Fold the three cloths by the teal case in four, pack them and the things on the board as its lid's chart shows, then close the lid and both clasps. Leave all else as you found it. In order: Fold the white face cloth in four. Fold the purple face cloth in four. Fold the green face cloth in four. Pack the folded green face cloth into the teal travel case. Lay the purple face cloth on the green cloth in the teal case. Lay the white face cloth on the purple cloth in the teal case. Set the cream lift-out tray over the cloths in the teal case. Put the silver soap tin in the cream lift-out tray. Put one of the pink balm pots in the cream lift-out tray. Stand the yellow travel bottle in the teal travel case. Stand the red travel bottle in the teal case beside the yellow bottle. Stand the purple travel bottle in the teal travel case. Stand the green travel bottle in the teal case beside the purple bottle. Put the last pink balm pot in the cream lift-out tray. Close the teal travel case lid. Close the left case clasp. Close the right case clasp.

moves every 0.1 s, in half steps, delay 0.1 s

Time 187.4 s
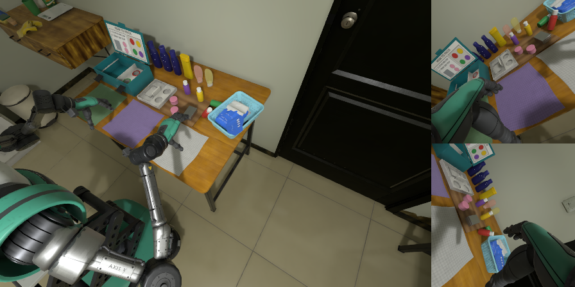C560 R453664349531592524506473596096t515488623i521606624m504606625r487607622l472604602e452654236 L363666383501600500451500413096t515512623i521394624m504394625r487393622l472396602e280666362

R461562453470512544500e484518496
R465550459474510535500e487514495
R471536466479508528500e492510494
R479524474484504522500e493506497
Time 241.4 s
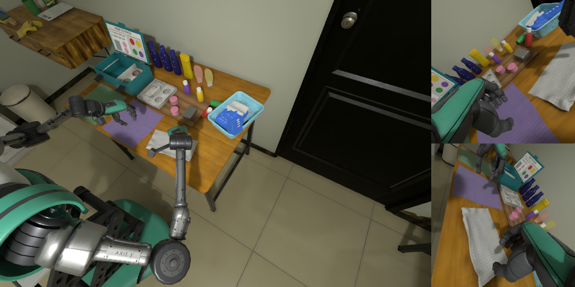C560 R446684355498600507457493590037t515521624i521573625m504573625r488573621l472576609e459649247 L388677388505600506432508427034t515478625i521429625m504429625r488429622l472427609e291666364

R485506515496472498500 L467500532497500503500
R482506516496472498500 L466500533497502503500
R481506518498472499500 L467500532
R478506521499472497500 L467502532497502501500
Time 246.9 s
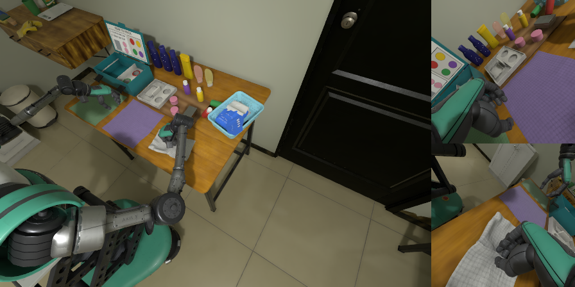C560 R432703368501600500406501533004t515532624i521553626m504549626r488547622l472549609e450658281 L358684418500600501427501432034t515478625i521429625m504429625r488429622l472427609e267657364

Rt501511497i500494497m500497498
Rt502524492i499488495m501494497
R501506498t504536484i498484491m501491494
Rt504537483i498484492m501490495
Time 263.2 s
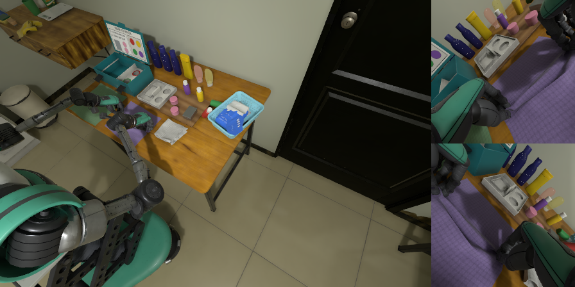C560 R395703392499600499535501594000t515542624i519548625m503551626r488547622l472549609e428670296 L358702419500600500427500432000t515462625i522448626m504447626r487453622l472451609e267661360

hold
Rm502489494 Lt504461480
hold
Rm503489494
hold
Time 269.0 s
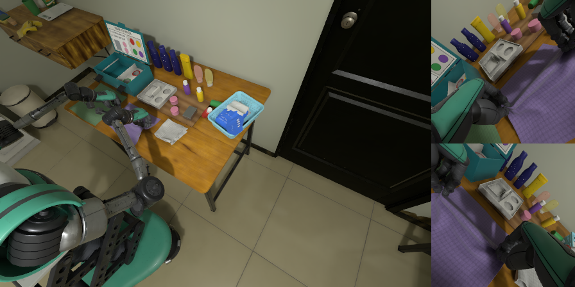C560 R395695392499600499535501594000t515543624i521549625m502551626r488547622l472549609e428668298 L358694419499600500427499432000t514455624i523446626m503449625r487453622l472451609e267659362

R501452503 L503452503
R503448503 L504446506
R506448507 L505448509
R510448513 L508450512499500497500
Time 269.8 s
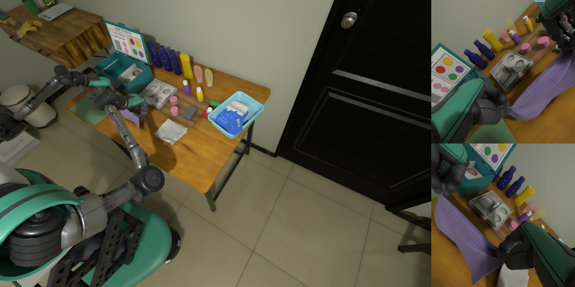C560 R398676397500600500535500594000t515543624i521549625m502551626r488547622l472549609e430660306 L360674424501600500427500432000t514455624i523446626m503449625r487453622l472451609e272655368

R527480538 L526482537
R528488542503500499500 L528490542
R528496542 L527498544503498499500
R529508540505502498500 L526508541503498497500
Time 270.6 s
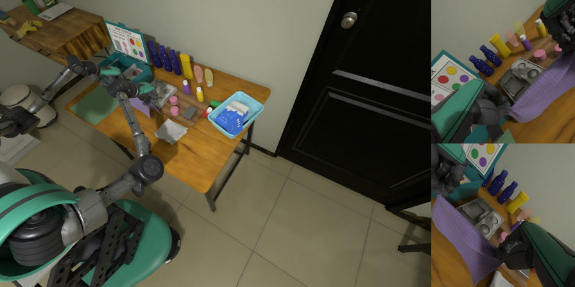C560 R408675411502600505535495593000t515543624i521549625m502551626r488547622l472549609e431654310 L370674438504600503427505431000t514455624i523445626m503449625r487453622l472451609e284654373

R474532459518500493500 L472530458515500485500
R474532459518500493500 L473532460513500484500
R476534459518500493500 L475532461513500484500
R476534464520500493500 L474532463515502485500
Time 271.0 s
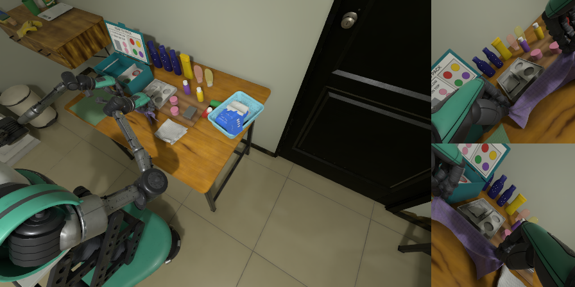C560 R402682402508598520535478591000t515543624i521549625m502551626r488547622l472549609e433664298 L364681430516598515430522432000t514455624i523446626m503449625r487453622l472451609e267660361

R476532464520500493500 L474532463514502487500
R476532464521500492500 L476532464514500487500
R476534464519500491500 L479534463513500484500
R478536465519500491500 L479534463514500482500
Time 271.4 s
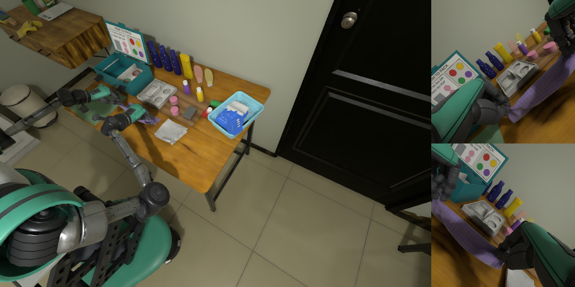C560 R398689395513593535533463587000t514543624i521549625m502551626r488547622l472549609e433670288 L359688422526593525433536436000t514455624i523446626m503449625r487453622l472451609e256662350

R476534464520500493500 L478534465515502485500
R476534464518500494500 L477532462514502487500
R474530463516500494500 L477530462512500488500
R475528461513500495500 L475526461509500489500
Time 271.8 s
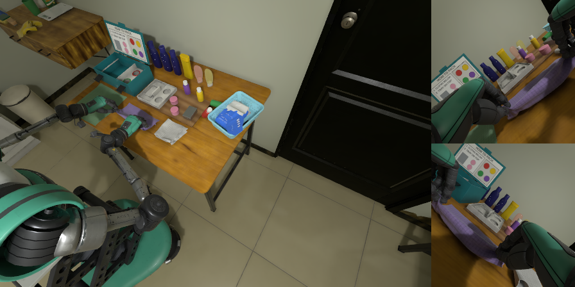C560 R393696388518587547531450581000t514543624i521549625m502551626r488547622l472549609e432675279 L355694415536587534437550441000t514455624i523446626m503450625r487453622l472451609e250665336

R475524461510500496500 L475524461508500492500
R479520467508500497500 L479520467505500493500
R484514476505500498500 L486514477504500495500
R492508488503500499500 L492508488
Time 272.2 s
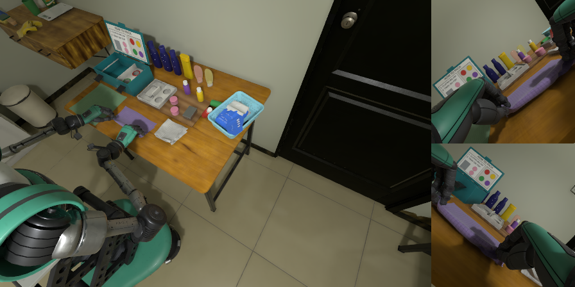C560 R388700382520583552529444577000t514543624i521549625m502551626r488547622l472549609e430677274 L351698409541583538440556443000t514455624i523446626m503450625r487453622l472451609e248666327

hold
hold
R500500500500500500500
hold
Rt505533482 Lt505468482i496522490m502509495
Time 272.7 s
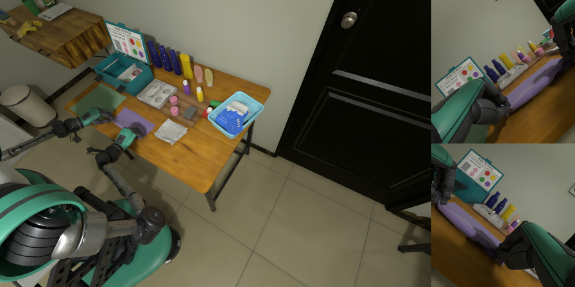C560 R387701380520582554529443577000t514543624i521549625m502551626r488547622l472549609e430678273 L350699407542582539441557443000t514455624i523446626m503450625r487453622l472451609e248666324

Rt503521490i499491496m502496497r499507501l498506501 Lt504480489i497513494m501502497r499494500l499494501
Rt501496499i500509501m501511500r499516501l498515501 L500498500t502504498i498496498m500489500r499484501l498485501
Rt501481500i500519500m501519499r499523500l499522501 Lt501521501i499484500m500481501r500477500l500479500
Rt500476501i501520500r500517500l501519500 Lt501525502i499482500m501484501r500481500
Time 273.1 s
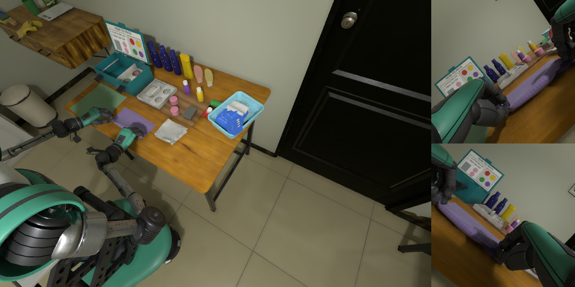C560 R387701380520582554529443577000t515543623i522553626m503557625r487558623l470559610e430678273 L350699407542582539440557443000t514456622i522443626m504443625r486443623l471441610e248666324

Rt500480501i499515499m501514499r501508499 Lt500523501i499485499m501485500r501490499
Ri499508499m500506500r501506499l502506499 Lt500509500i499495499m500494500r501496499l501494499
Ri499504500 Lt500503500m500498500
Rt500494501 Li500502500
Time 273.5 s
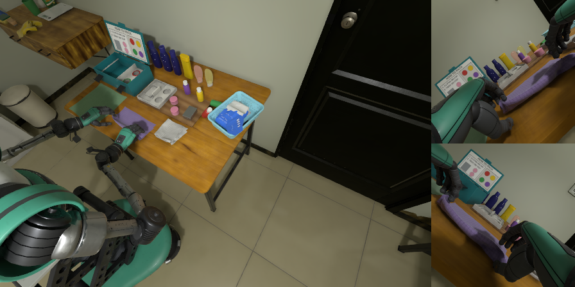C560 R387700380520582554529443576034t515524624i521572625m504573625r487572622l472575610e430678273 L350699407542582539441557444036t515478624i521427625m504427625r488428621l472427609e247666324

Rr500501500 Lm500501500l500499500
Rt500493501 Lt500502500
R499500497 L501500498
Rt500492501 Lt500503501
R499500497 L499498497
Rt499492501
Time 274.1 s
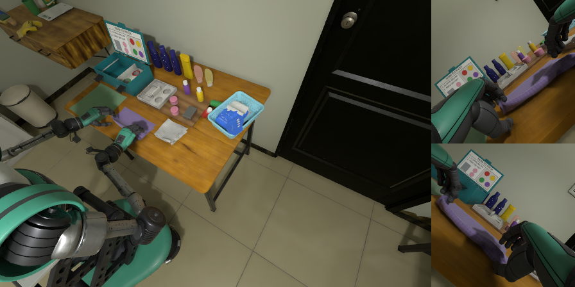C560 R387700380520582554529443576036t515522624i521574626m504573625r487574621l473576609e430678273 L350699407542582539440557443034t515477624i521428625m504428625r488428621l472425609e247666324

hold
hold
R495490491 L496492494
R490480483t499493501e505498498 L493482486
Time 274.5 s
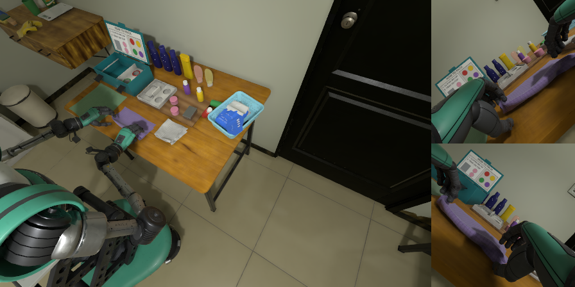C560 R387699380520582554529443577040t515519625i521574626m504573625r487574621l473576609e430678273 L349698406542582539440557443036t515479625i521428625m504428625r488428621l472425609e247665324

R489470480498498499500 L492472483t500501500
R491464485494494499500t500503500 L492466483t500499500
R496466494488488502500t501505499 L493466491495500507500
R500470500484484502500t501505499 L496470500488500512500
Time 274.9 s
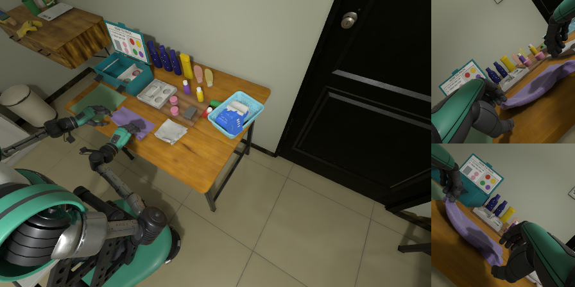C560 R385694377519584552527445579042t514516625i521574626m504573625r487574621l473576609e431677273 L347693403541582539440557443036t515480625i521428625m504428625r488428621l472425609e245663322

R503474503481482503500 L495470507487500514500
R504476506481482503500t500501500 L492470509487500514500
R504476506484482502500 L489470511486500513500e482448558
R506478507484482502500 L487472514486500513500
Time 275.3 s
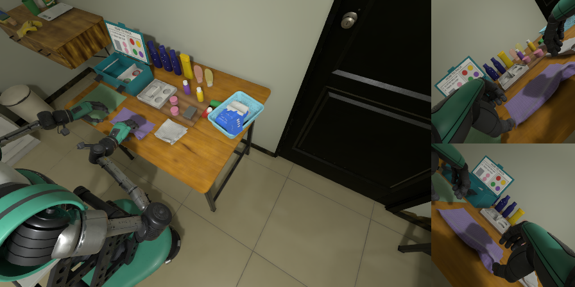C560 R385689377511590542517456588039t515520624i521574626m504573625r487574621l473576609e436674275 L346687404533589531435545439036t515479625i521428625m504428625r488428621l472425609e241656330

R507480509483482504500 L486474518487500516500
R507484514481480503500 L482476521487500516500
R508486517482480501500 L480478522487500514500
R510486517484482502500e521468526 L478482526487500514500
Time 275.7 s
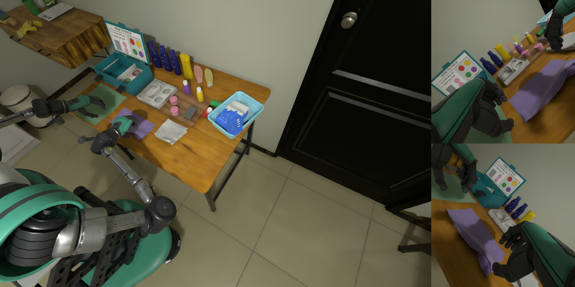C560 R386686379505595532505468595039t515520624i521574626m504573625r487574621l473576609e441669280 L342682408523595522431531435036t515479625i521428625m504428625r488428621l472425609e238645342

R513490521483482504500 L479482530487500514500
R513492525483482504500 L478484532486500513500
R512496523486486503500 L480490526488500512500
R509496519490490502500 L484492522492500508500
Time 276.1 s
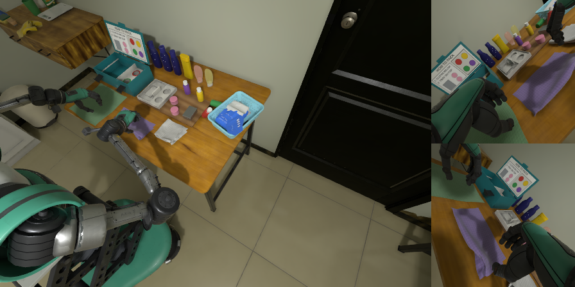C560 R389684383500598521493479598039t515520624i521574626m504573625r487574621l473576609e444663285 L337679413513598512428518433036t515479625i521428625m504428625r488428621l472425609e238633350

R506498511495494502500 L491496511496500505500
L497498503
hold
hold
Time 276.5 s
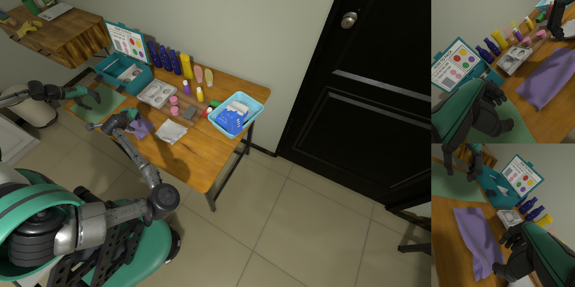C560 R390684385498598517489483598039t515520624i521574626m504573625r487574621l473576609e445661288 L336679415510599509428514432036t515479625i521428625m504428625r488428621l472425609e239631353

hold
R502498496500502500500 L508500497500506500500i500499501
R506496496498504499500 L515500495500512500500
R510496496498504499500 L524500495499518502500
R514496497496504498500 L530500491498524504500
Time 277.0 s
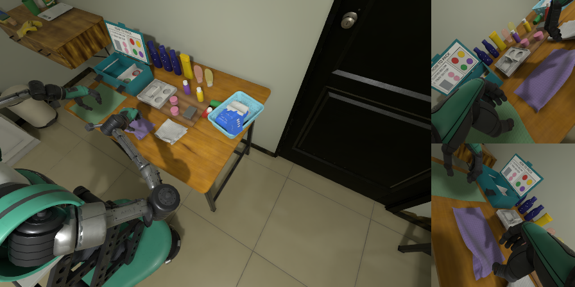C560 R390683384498599517491483598039t515520624i521574626m504573625r487574621l473576609e445661287 L337679415510599509425514435036t515479625i521427626m504428625r488428621l472425609e240632353

R515496495496506500500 L534502491498528504500
R517494496496506500500 L534502491498528504500
R515494495497506501500 L534502491498528504500
R515494495498506499500 L534502491498528504500
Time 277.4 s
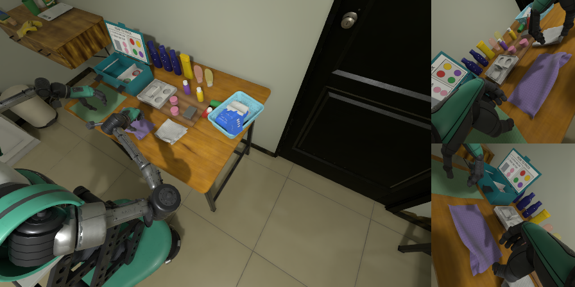C560 R393683384499599514494486599039t515520624i521574626m504573625r487574621l473576609e446660287 L344679413509599506414511450036t515479625i521427626m504428625r488428621l472425609e245640356

R515496495496506500500 L534504491497528503500
R516494498496506500500 L534504491497528503500
R514494497496506500500 L532504492499526502500
R515494495498506499500 L532504492499526502500
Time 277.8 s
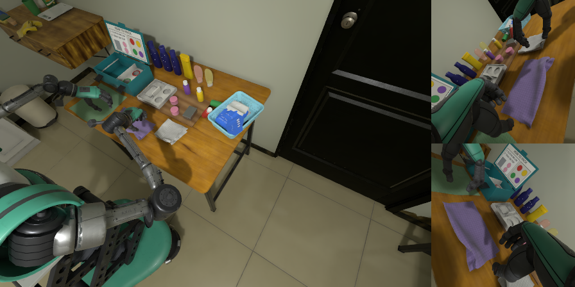C560 R397681383499599512499488599039t515520624i521574626m504573625r487574621l473576609e447659287 L352680411507600503404508472036t515479625i521427626m504428625r488428621l472425609e255648362

R515494495498506499500 L533504490498528504500
R515494495496506500500 L533504490498528504500
R515494495496506500500 L533506490499528502500
R515496495497506501500 L534508493499528502500
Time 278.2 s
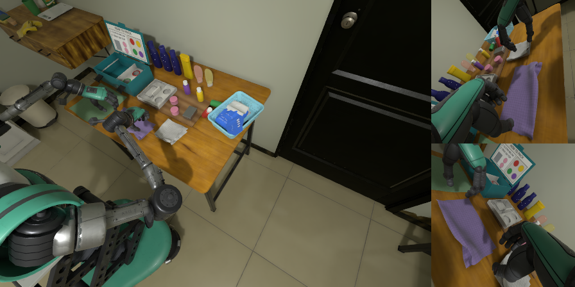C560 R400680382500600509503491600039t515520624i521574626m504573625r487574621l473576609e448658287 L359681408505600501401505491036t515479625i521427626m504428625r488428621l472425609e263651365

R515496495497506501500 L534510491501528503500
R515496495496506500500 L537510490501528503500
R515494495496506498500 L538512488499528502500
R515494495496506498500 L537512490499528502500
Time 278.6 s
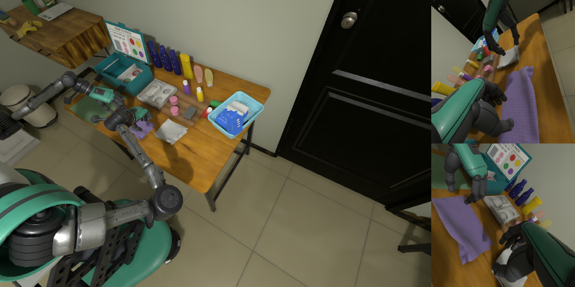C560 R403680381500600507507493599039t515520624i521574626m504573625r487574621l473576609e448658286 L365683407504600500400504509036t515479625i521427626m504428625r488428621l472425609e270653368

R515494495497506501500 L534516491501528503500
R515494495497506501500 L533518490501526503500
R515496495496504500500 L530520491502526501500
R515494495496504498500 L525522493500528500500
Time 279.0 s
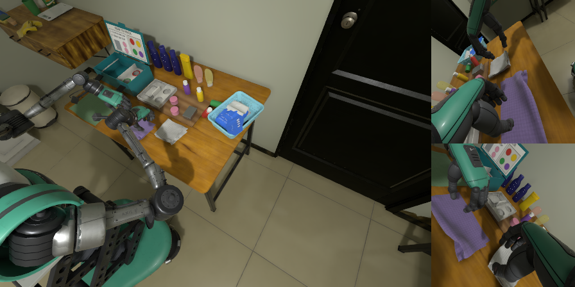C560 R406679380500600505512495599039t515520624i521574626m504573625r487574621l473576609e449657286 L373687404502600500405502531036t515479625i521427626m504428625r488428621l472425609e282655372

R515494495496506498500 L519524495499528502500
R515494495497506501500 L514528497501526503500
R514494497497506501500 L508534497501522503500
R515496495496506500500 L503542497502514501500
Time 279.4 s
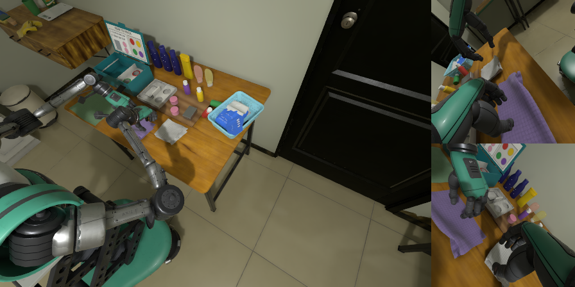C560 R409678379500600502515498599039t515520624i521574626m504573625r487574621l473576609e450656286 L377692404501600500412501547036t515479625i521427626m504428625r488428621l472425609e288656373

R512496497 L501542498500508500500
R508496497498504499500 L500538500
L499522502500500500500
hold
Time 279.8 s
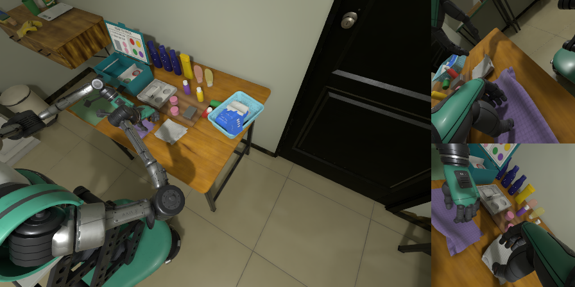C560 R412677378500600500519500598039t515520624i521574626m504573625r487574621l473576609e450656286 L377701403500600500416500554036t515479625i521427626m504428625r488428621l472425609e291658372

R500500500
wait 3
L500500500
L500504500
L501506498
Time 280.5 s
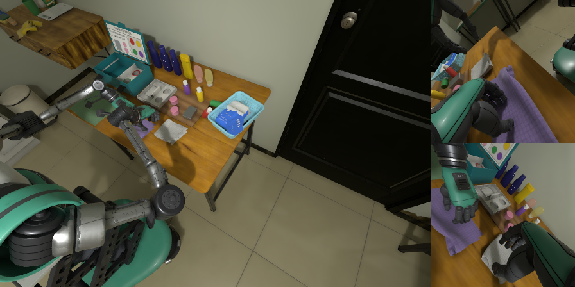C560 R412677378501600500519500598039t515520624i521574626m504573625r487574621l473576609e450656286 L377701404501600500415500553036t515479625i521427626m504428625r488428621l472425609e291658371

L501506498
L498508499t500500499
Li501500499m500499500
hold
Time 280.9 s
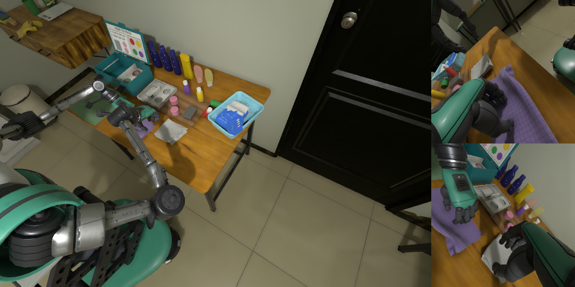C560 R412677378501600500519500598039t515520624i521574626m504573625r487574621l473576609e450656286 L378702403501600500415501553036t515479625i521428626m504428625r488428621l472425609e291658371

hold
Lt500499500
Lt500497500m499500500r500504500l500504500
Lt501493499i500502500m500501500l500505500
Lt501484497i499507499m500504499r500504500
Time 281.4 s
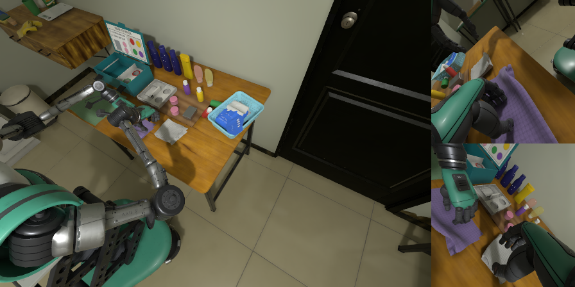C560 R412677378501600500519500598039t515520624i521574626m504573625r487574621l473576609e450656286 L378702403501600500415501553035t515478624i521428625m504428625r488429621l472427609e291658371

L498506499500500500500t502473492i499514497m500507498
Lt503470489i499517496m500509498r500502500l500502500
Li500514496m500509498r500504500l500504500
L500504500t501488495i500510497m500507499r500505500l500505500
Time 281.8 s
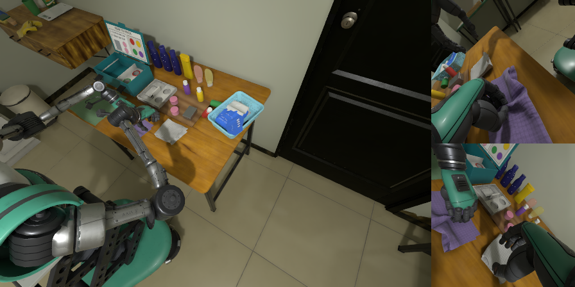C560 R412677378501600500519500598039t515520624i521574626m504573625r487574621l473576609e450656286 L377703403501600500415501553000t517453618i520439623m504437623r488433621l472431609e290659371

L500506500t501488495i500512497m500506499r500506500l500505500
Lt501487494m500506499l500504500
Lt501486493i499514496m500506499r500504500l500504500
Lt501485493m500506499r500503500l500503500
